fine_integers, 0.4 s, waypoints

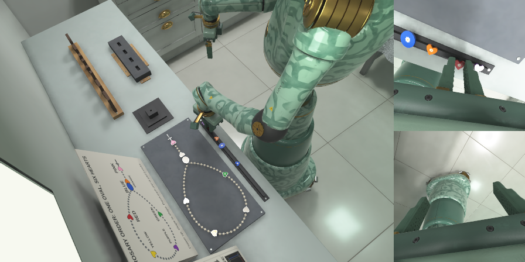R 365 -191 960, 0 0 -100, 0 -100 0, 110. L 312 180 895, -1 0 -100, 83 -56 0, 16. Base. Camera 146 757 1895, 18 -47 -86, -97 -21 -9
36454,-19145,96044,-31416,-2,10,11000,31164,18042,89496,27709,14779,-111,1613,0,0,0

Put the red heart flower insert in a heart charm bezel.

36460,-19128,96044,-31416,-2,4,11000,31624,23710,92260,26158,17381,-57,23,21,5,-3
